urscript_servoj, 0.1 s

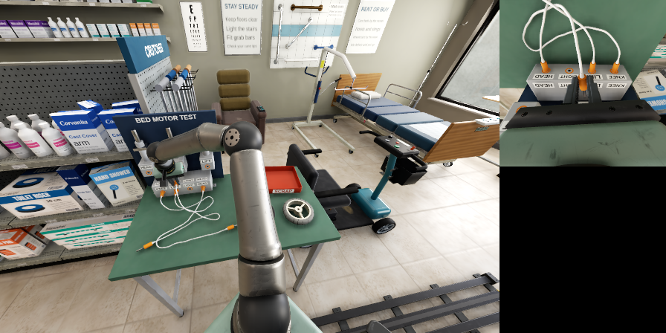R joints 42 45 57 93 -57 56 62, 645 -71 151, 26 -14 -96, 47 88 0, 14. Torso joints 531. Base. Camera -7 89 704, 55 -55 -62, -71 -71 0
servoj([0.7320, 0.7789, 1.0012, 1.6228, -0.9997, 0.9816, 1.0837])
rq_move(222)
set_torso([0.531])
set_base([0.000, 0.000, 0.0000])

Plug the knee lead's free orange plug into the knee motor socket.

servoj([0.6867, 0.8064, 0.9664, 1.5108, -0.9861, 1.0495, 1.1395])
rq_move(255)
set_base([0.000, 0.000, -0.0003])
